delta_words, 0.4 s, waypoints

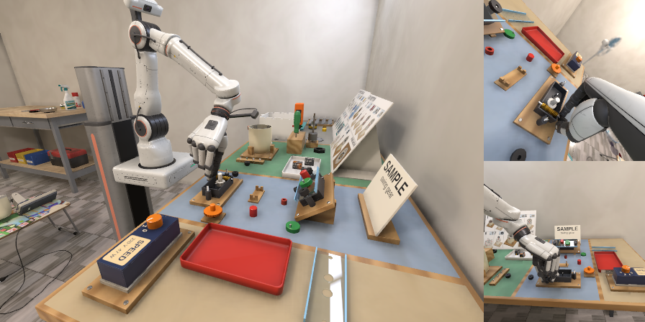R -111 297 691, -13 99 5, -35 0 -94, 2, tips 22 49 177, 23 81 178, 10 64 89, -14 60 80, -31 59 72. Base. Camera 340, -1 34 94, 100 3 0

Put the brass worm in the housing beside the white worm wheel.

R down 7 near 1 tipaway 0 close 2t500507498i501492498m500500500r500500501l501500500 B500500500
